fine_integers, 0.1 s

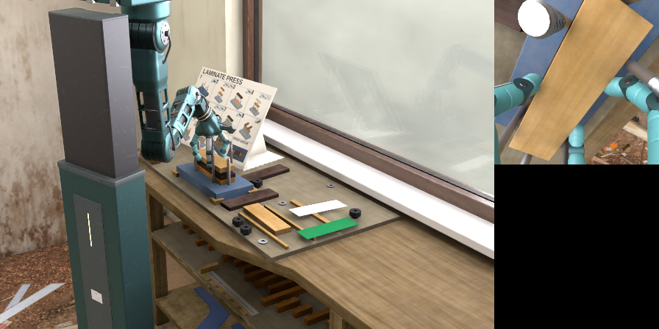R 408 81 112, 0 0 -100, -94 33 0, 68, tips 0 -48 152, 35 20 152, -34 20 152. Base. Camera -1153 -1324 926, 73 58 -37, 62 -78 0
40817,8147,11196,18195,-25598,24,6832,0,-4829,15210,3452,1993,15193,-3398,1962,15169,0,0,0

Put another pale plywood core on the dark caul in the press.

40897,8064,10014,18263,-25624,11,5355,0,-3423,14938,2971,1004,15009,-3111,1069,15090,0,0,-3
